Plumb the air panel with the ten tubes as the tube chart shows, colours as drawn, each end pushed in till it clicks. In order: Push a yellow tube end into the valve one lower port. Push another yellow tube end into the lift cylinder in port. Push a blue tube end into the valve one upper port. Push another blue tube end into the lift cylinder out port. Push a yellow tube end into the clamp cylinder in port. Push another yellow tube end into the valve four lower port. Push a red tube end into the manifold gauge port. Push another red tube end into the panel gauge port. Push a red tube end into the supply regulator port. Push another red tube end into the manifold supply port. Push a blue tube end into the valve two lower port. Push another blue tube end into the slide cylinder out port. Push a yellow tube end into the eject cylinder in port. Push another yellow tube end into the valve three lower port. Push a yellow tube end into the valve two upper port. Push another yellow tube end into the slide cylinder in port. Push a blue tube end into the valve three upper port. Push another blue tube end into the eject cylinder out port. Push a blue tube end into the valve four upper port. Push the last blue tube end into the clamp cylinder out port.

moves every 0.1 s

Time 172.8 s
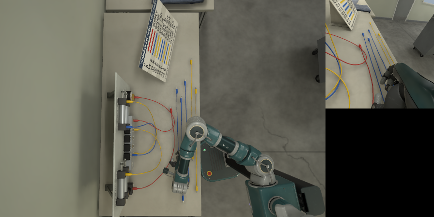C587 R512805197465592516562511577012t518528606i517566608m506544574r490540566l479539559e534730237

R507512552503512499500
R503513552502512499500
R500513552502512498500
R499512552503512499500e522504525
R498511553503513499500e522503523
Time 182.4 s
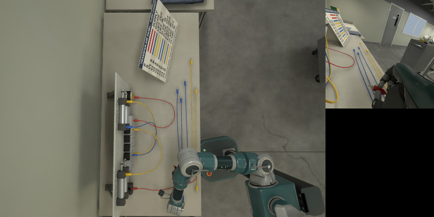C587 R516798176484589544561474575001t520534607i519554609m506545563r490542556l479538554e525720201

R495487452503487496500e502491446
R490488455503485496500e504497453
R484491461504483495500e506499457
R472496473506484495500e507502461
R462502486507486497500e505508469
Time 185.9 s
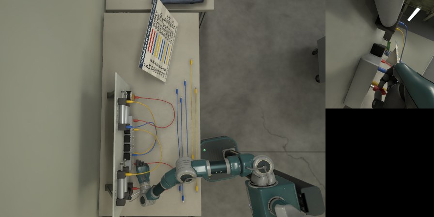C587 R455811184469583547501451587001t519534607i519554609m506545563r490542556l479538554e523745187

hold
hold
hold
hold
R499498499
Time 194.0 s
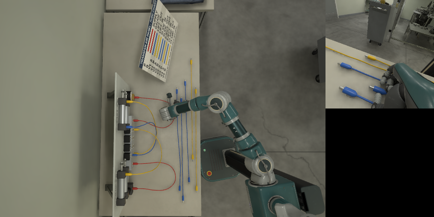C587 R526831281501591540600499500012t518528606i517566608m506544574r490540566l479539559e564740268

R501504499
R501504499e500505499
R501499499t499500500e500501500
Re498498499
hold
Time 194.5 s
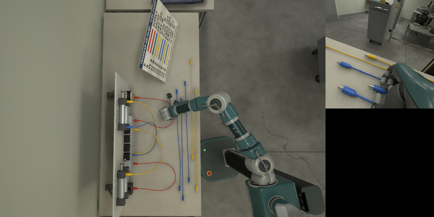C587 R526832281500591540600500500012t518528606i517566608m506544574r490540566l479539559e563741268

Rt499500501
hold
hold
Rt499499500
Rt499504500i500496500
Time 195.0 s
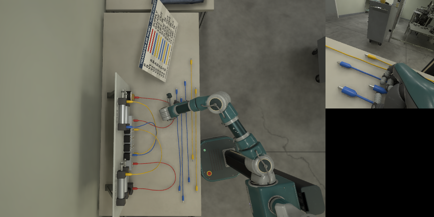C587 R526832281500591540600500500012t518528607i517566608m506544574r490540566l479539559e563741268

Rt500505500i501495500
hold
Ri501495500
Ri500495500
Rt499502500i500495500
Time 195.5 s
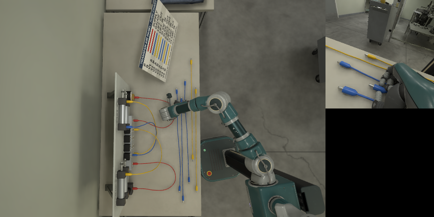C587 R526832281500591540600500500004t518533607i518560608m506544574r490540566l479539559e563741268

Rt499502500i500495500
Rt500504497i501495497r500500499
Rt502514492i503487492m500500497r500500497l500501498
Rt503522486i505480486l501500497
R501500500t503522487m500500497r500500497l501500497e501504500
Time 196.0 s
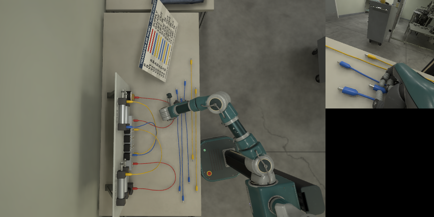C587 R526832281500591540600499500000t518535605i519557607m506544572r490540564l479539558e563741268

R501500499i505480486m500500497r500500497l501501498e503505501
R501501499m500500497r500500497l500500498
Ri505479485m500500497r500500497l500500498
Rm500500497r500500497l500500498
hold
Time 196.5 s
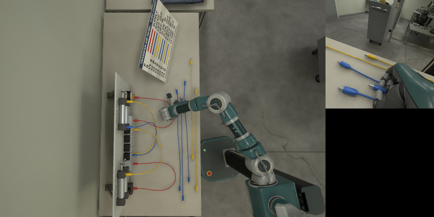C587 R526832281501591540600499500000t518535606i519557608m506544567r490540559l479540554e564742268

Rt503522486m500500497r500501497l500501498
hold
hold
Rm500501498r499501499l500501499
hold
hold
Rr500501499l502497502
hold
Rl502497503
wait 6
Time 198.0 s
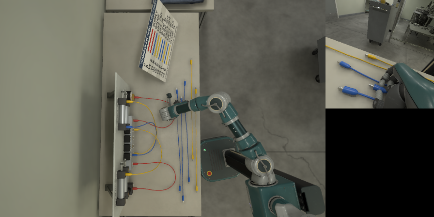C587 R526832281501591540600499500000t518535606i518557608m507545563r490542556l480538554e564742268

R501495499
R501489499499499501500
R498482496499497501500
R494479491500495502500
R488481483499490504500
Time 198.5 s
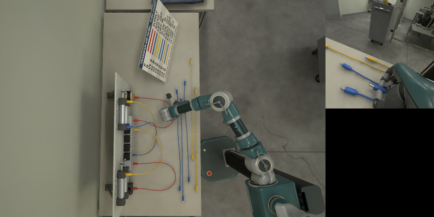C587 R524825279497592539600501504000t518535606i518557608m507545563r490542556l480538554e567740270

R483484478498486506500
R481486475497484506500
R480488474497483506500
R479488473497482507500
R480487471497482507500
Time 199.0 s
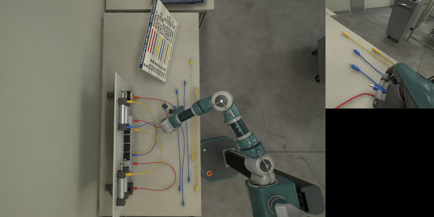C587 R513818266476592531593513533000t518536606i518557608m507545563r490542556l480538554e567738270

R481485470497483507500
R481483468496484507500
R481482465494484507500
R481481463493484508500
R481480462492484508500
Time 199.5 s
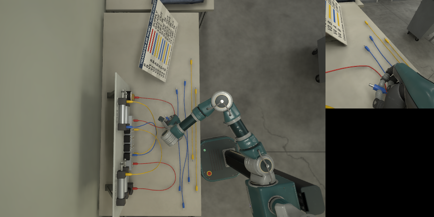C587 R501809248457589512576529558000t518536606i518557608m507545563r490542556l480538554e565736269

R481481462492484507500e493492495
R479486463493484507500
R477492464493485507500
R473498465492487507500
R469504467492489506500
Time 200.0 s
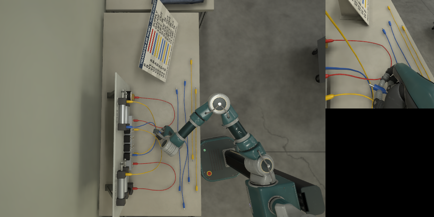C587 R488803227446583486553547571000t518536606i518557608m507545563r490542556l480538554e560733265

R466511469493490505500
R465517472493491504500
R466520474492490505500
R468521476492489505500e483509485
R478517483495486503500e488507489
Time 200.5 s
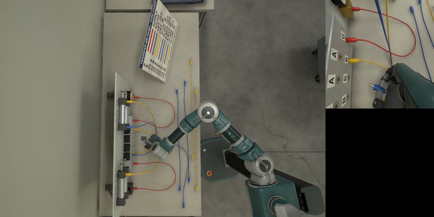C587 R469812211444575464535560572000t518536606i518557608m507545563r490542556l480538554e548736256

R489511490498483502500e496505496
R496508495499482501500e500505500
R498506497500482500500e501504501
R499505497500483500500e501503501
R500504497500486500500
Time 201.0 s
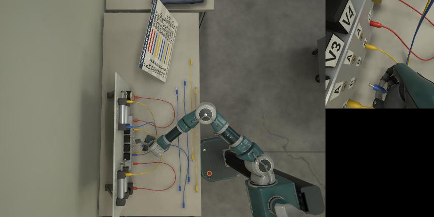C587 R465817207458573447510562578000t518536606i518557608m507545563r490542556l480538554e547738255

R501503498500491500500
R502502499500494500500
hold
hold
hold
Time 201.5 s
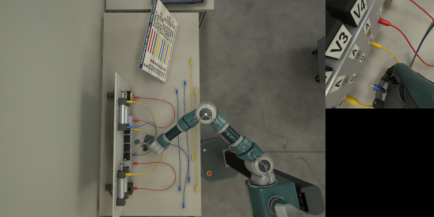C587 R465818207464573443502562578000t518536606i518557608m507545563r490542556l480538554e548738255

R498499499
R494499499
R489500500
R486500500500500499500
R488500500
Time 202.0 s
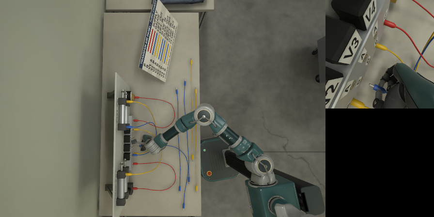C587 R461818207464574443502562578000t518536606i518557608m507545563r490542556l480538554e545739253

R492500500
R495499500
R496499500
R497499499
R497499499
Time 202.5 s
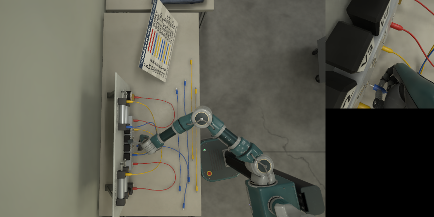C587 R457818207464574443503562578000t518536606i518557608m507545563r490542556l480538554e543740250

R498499499
R498499499
R497499499
R496499499
R496499500
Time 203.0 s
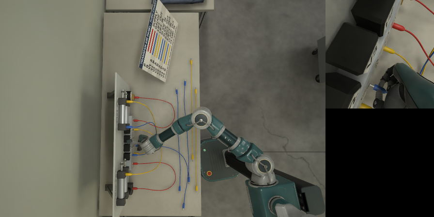C587 R456819207465574443503562578000t518536606i518557608m507545563r490542556l480538554e542740249

R496498500
hold
hold
R501499499
R506499499
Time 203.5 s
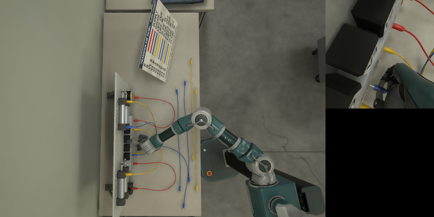C587 R456818207464574443503562578000t517536606i518557608m507545563r490542556l480538554e542740249

R513499499
R518498499
R517497499
R513498500
hold
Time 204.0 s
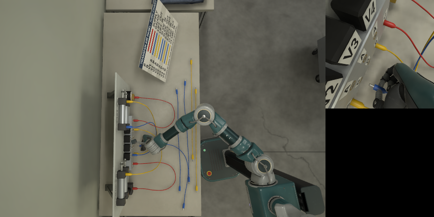C587 R462818207464574443503562578000t518536606i518557608m507545563r490542556l480538554e546739254

R502500499
hold
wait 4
R502499499
hold
hold
